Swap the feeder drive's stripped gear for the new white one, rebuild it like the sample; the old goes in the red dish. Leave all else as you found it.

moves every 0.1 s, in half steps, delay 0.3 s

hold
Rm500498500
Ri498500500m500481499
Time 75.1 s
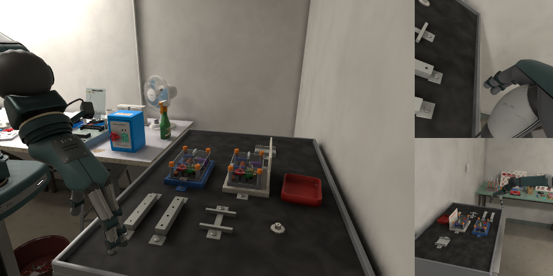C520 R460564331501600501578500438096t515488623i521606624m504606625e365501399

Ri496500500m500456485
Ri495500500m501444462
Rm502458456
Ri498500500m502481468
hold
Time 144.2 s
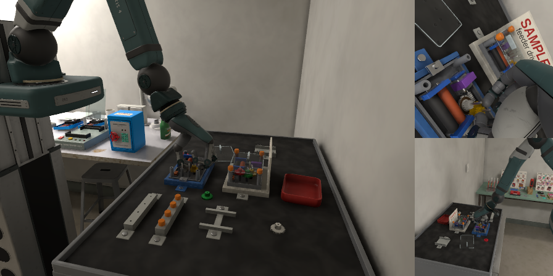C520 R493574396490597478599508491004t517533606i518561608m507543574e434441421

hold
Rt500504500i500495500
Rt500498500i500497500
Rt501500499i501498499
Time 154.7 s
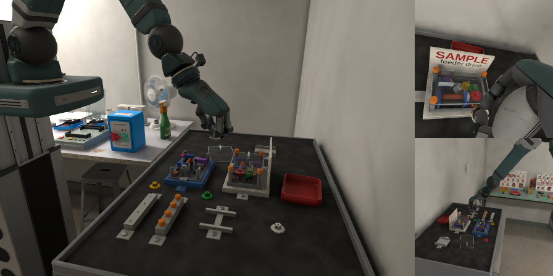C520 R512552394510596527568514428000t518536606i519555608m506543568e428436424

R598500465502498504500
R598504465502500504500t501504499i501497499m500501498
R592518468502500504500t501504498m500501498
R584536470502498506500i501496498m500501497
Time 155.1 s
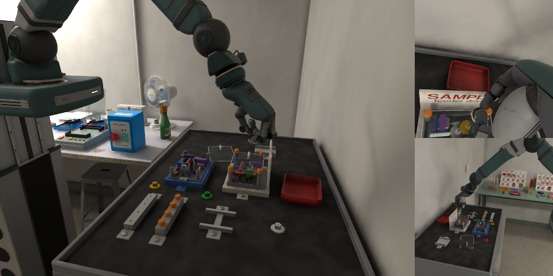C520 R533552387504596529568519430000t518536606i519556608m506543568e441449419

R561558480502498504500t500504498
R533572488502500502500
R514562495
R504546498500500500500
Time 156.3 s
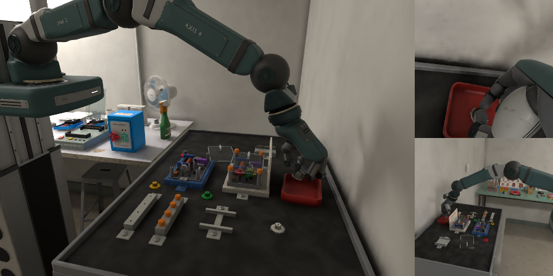C520 R553570381498595532568525431000t518536606i519556609m506544565e456481413

R500526504
R500520500
R500514500
R500508500
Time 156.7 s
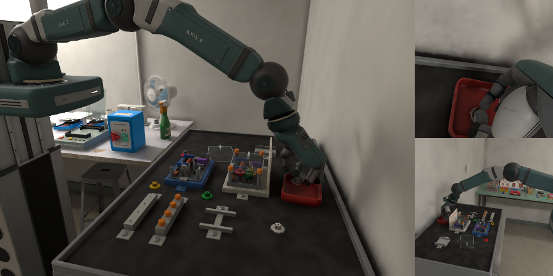C520 R553574382498595532568525431000t518536606i519556609m506544567e456483414

hold
hold
Ri500498499m500500501
Rt500501500i500499500
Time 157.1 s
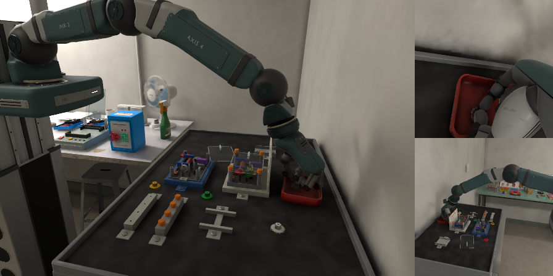C520 R553577382498595532568525431000t518536606i519555608m506544567e457485414

Rt500499500i500501500m500500499
Rt500496500i500503500m500500499
Ri499504500
Rt500498500i500505500m500500502
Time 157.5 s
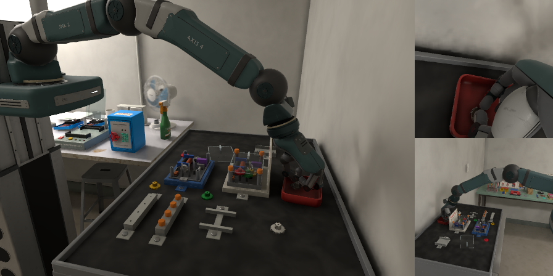C520 R553577382498595532568525431000t518536607i519555609m506543568e457485414

Ri500503499m500499504
Rt499501500m500498504
Rm500500505
Rm500501504
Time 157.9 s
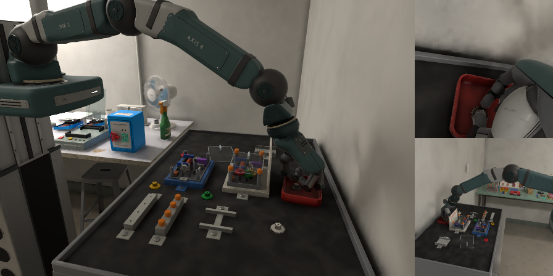C520 R553577382498595532568525431004t518533606i518560608m506543569e457485414

hold
hold
R500480500
R498460498
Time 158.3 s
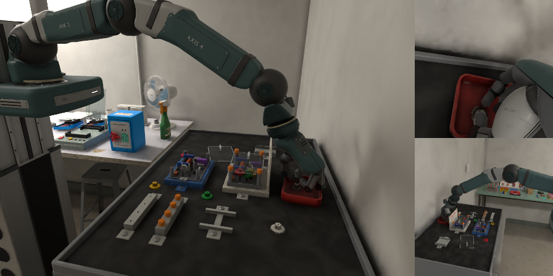C520 R553577382498595532568525431004t517533606i518561608m506543573e457485414

R493438488498502496500
R484428475495504490500
R468446448493508488500
R453472425493512486500
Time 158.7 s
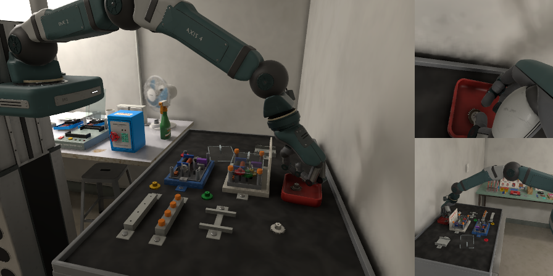C520 R552571382498595532568524431004t517533606i518561608m506543574e456482414

R446490413491514487500
R446498409491514487500
R446506409491514489500
R448514413491514489500
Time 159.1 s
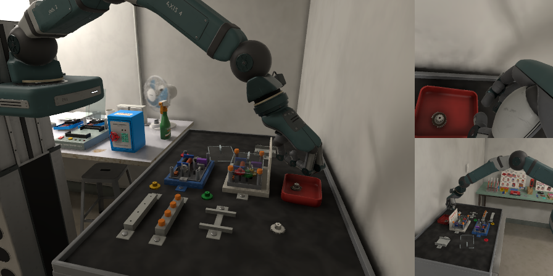C520 R545562369510596527565514425004t517533606i518561608m506543574e450468411

R457536431489510489500
R469556450491506489500
R482558473493504492500
R491546491496502496500
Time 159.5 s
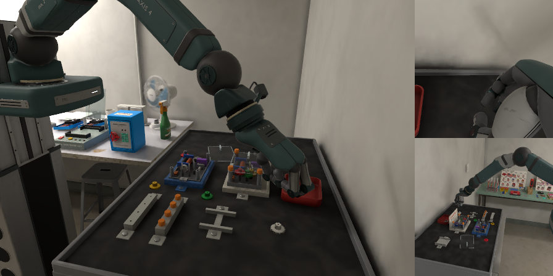C520 R534565349522596517557502418004t517533606i518561608m506543574e443465402

R496524496
hold
R500500500
hold
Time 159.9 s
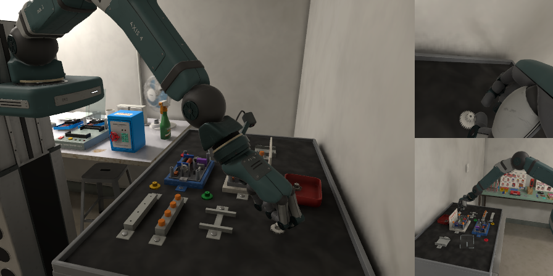C520 R532575346526596514556497417004t517533606i518561608m506543574e444469400

R502502502500500500500
R506512506500498500500
R513522509
R511524507500498500500
R504518504
hold
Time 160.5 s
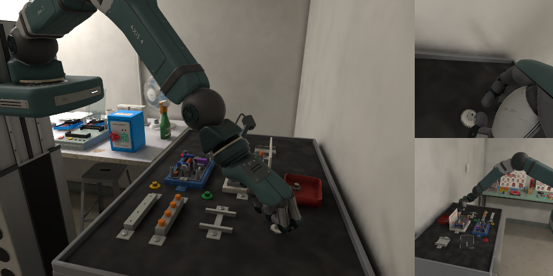C520 R532576346526596514556497417004t517533606i518561608m506543574e444471399

hold
R500500500
hold
Rt500504500i500495500
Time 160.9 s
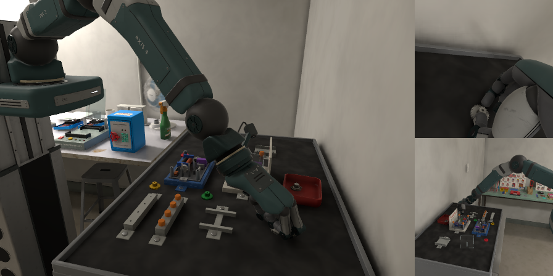C520 R533580347526596514557497418004t517533606i518561608m506543574e446474399

hold
Rt500504500i500495500
Rt500498500i500499500
Rt500500498i500498498m500500499
Rt501503497i501496497m500500497
R500498500t501506497i501495497
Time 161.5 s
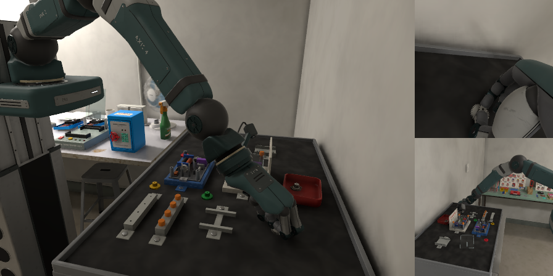C520 R533580347526596514557497418000t517536607i518557608m506543574e446474399

R500486500t501505498m500500497
R500476500t501505498i501495498m500500497
R500482502m500500497
Rm500500497
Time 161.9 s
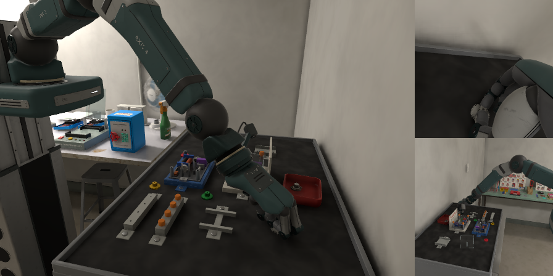C520 R533580347526596514557497418000t518536605i519556607m506543572e446474399

R500500500t501506498i501494498m500500497
hold
R500496500m500500497
R498480502
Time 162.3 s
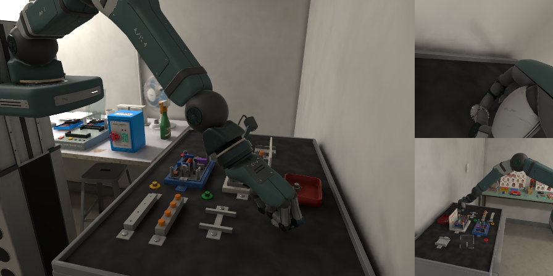C520 R534576347526596514557497418000t518536606i519556607m507543568e445472400

R493464509
R478458528500498500500m500501498
R463458549500496500500
R450474568500496500500
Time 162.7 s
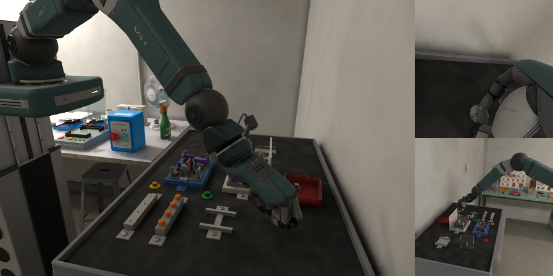C520 R533575347526596514557497418000t518536606i519556608m507543565e444470400

R441492580500494500500
R440500584500494502500
R440500584502494502500
R440500584502492502500
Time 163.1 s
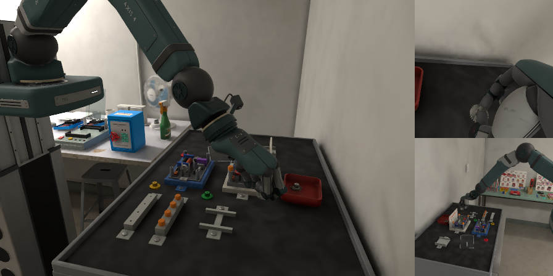C520 R526567357526595514559496419000t518536606i519556608m507544563e440457405

R438502586500492502500
R440502584500492500500
R440502584500492500500
R443502580502490502500
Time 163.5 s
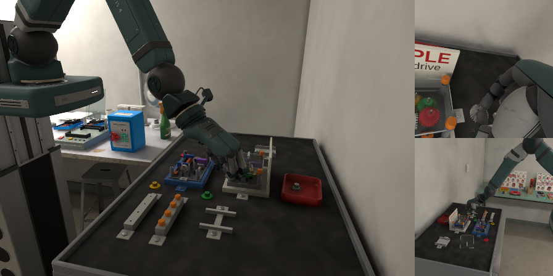C520 R511567377525596516563496423000t518536606i519556608m507544563e434444414

R451502572502492502500
R464504555502494502500
R477506538500494502500
R489504521500496500500
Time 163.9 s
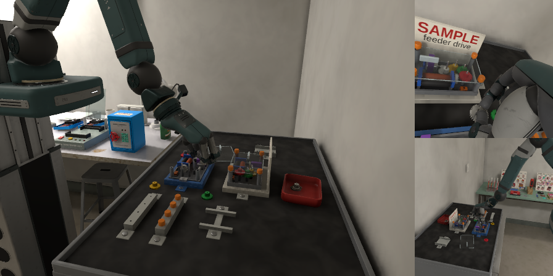C520 R497567394524596517568496427000t518536606i519556608m507544563e430438420

hold
hold
hold
R500504500
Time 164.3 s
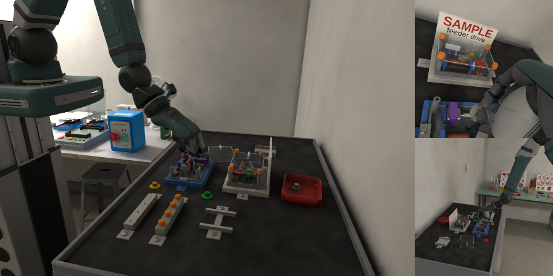C520 R493568400523596518570496429000t518536606i519556608m507544563e430437422

R500506500
R500508500
R500508500
hold
hold
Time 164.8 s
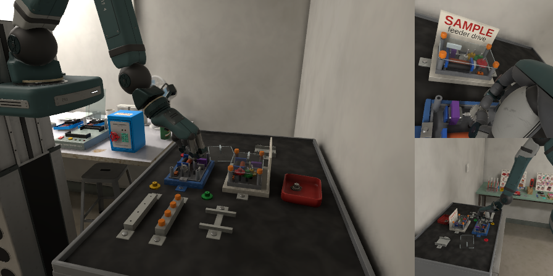C520 R493568401523596518570496429000t518536606i519556608m507544563e430438422

hold
R502514500507500514500t501505498m500501500
R502528500512500523500t500503498i500496497
R502528500509500521500t500503499
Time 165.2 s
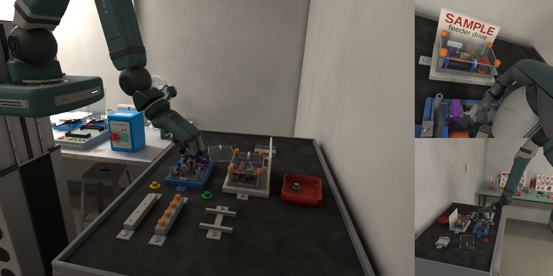C520 R493569401523596518570496429000t518536606i519556608m507544563e431438422

R500520500505500514500t500502499i501497498m500500501
R498510500503500508500i500498499m500499502
Rt500502499
Rm500499503
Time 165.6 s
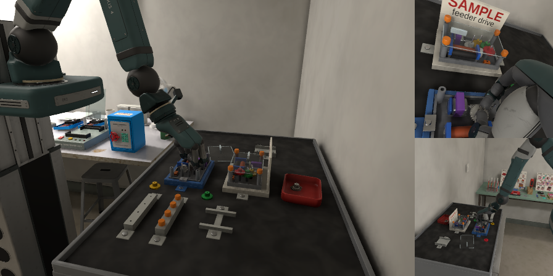C520 R493574401512596524570509429000t518536606i519556608m507545563e433440421

hold
Rt500501500i500498499
Ri500499500m500500499
Rt500499500i500501500
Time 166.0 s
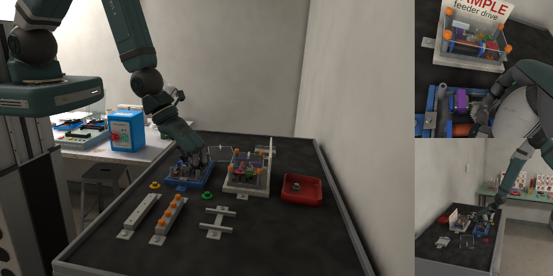C520 R493575401508596525570512429000t518536606i519556608m507544565e433441420

Rt500497500i500503500
Ri500503500
Rt500497500
hold
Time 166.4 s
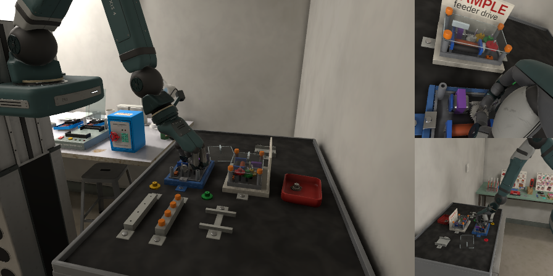C520 R493575401508596525570512429000t518535607i518556608m507544565e433441420

hold
hold
R500498500492488501500t500498501m500501499
R500496500486478501500
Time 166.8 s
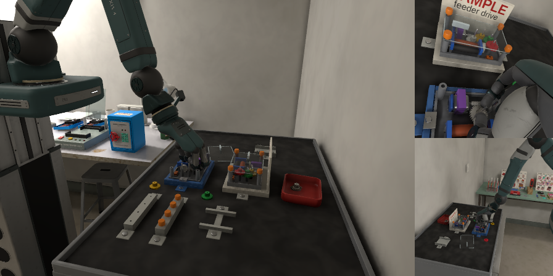C520 R493575401508596525570512429004t518533606i518559608m507544565e433441420

R500494502484474501500
R500492502482474503500
R502492502482474503500t500501500i500502500m500499502
R502494502482474501500m500499505
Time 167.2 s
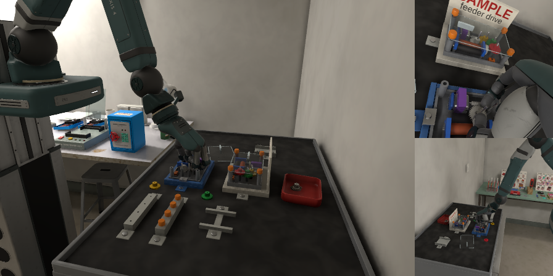C520 R493575401506598520575509435006t518532606i518559608m507545564e433441421

R502494502482474501500m500500506
R502494502484476503500t500501500m500500506
R500496502490486501500m500500505
Rm500499504
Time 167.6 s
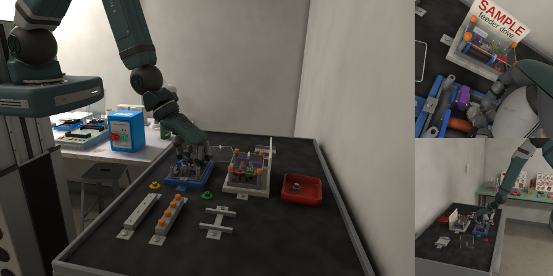C520 R493573400502600508587503450006t518532607i518561608m507544566e432440422

hold
hold
Rt500505500i500495500
hold
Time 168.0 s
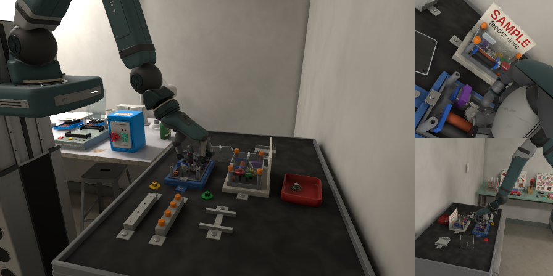C520 R493572400500600500592500460005t518533607i518561608m507544573e432439422

Ri500495500
Ri501495500
Ri501495500
Rt500501499i501495499
Rt500497499i500499499
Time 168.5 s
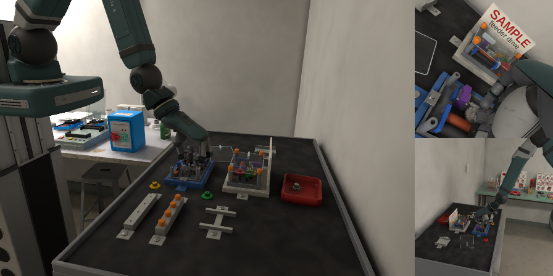C520 R493572400500600500592500460000t518537607i518556608m507543574e432439422

Rt501505496i501494496m500500499
Rt501512493i502489493m500500497
Rt502517490i503486490
Rt501513492i502487491m500500497
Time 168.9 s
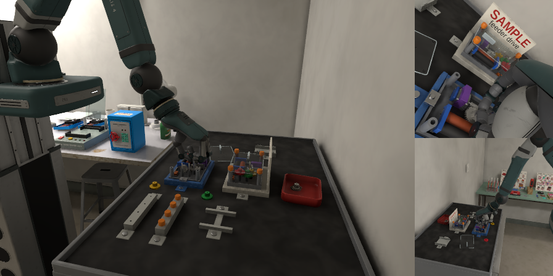C520 R493572400500600500592500460000t518536606i519553608m507543574e432439422

Rt502515492i504485490m500500497
R498502502t502516490i504483488m500500497
R498506502t502517489i504482487m500500497
R496512502m500500497
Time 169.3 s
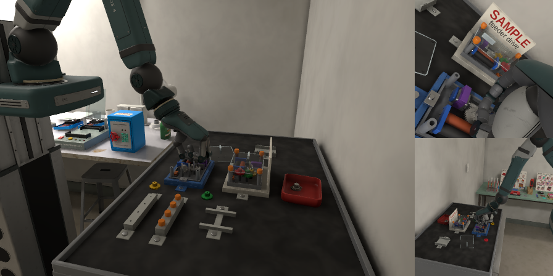C520 R493572400501600500592500460000t518539605i519552608m507543571e432439422

R494516502m500500497
R494516502
R496516502m500500497
hold
